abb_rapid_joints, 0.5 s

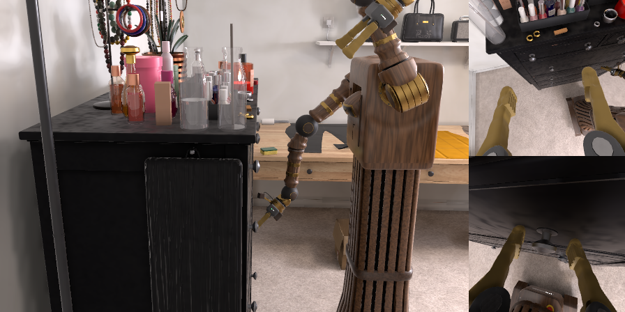R joints 56 -4 -1 49 -22 43 36, 493 -141 93, 69 32 -65, 0 -90 -43, 65. L joints 154 -11 -99 110 66 -100 83, 277 479 872, 68 -10 -73, -1 -99 13, 100. Torso joints 577. Camera 485 1637 926, 5 -96 -28, -100 -6 0
T_ROB_R: MoveAbsJ [55.7,-3.8,-1.1,48.8,-21.9,43.2,36.4], vmax, fine, tool0;
T_ROB_R: g_MoveTo 65.0;
T_ROB_L: MoveAbsJ [154.4,-11.1,-98.7,110.3,65.5,-100.1,83.1], vmax, fine, tool0;
T_ROB_L: g_MoveTo 100.0;
Set_torso [577.1];

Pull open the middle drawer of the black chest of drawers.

T_ROB_R: MoveAbsJ [54.7,-3.7,-1.0,45.7,-23.0,41.2,37.8], vmax, fine, tool0;
T_ROB_R: g_MoveTo 55.0;
T_ROB_L: MoveAbsJ [154.3,-11.1,-98.6,110.2,65.7,-100.1,83.2], vmax, fine, tool0;
